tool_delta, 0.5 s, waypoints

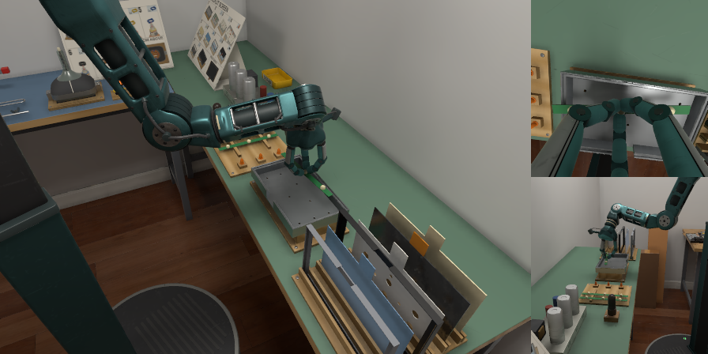R 99 551 696, 11 99 8, 5 8 -100, 5, tips 0 -6 152, 7 4 152, -16 9 152. Base. Camera 643, -1 64 77, 100 1 0

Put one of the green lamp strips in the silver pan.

R509525527498502516495t500506497i493496496m507496497
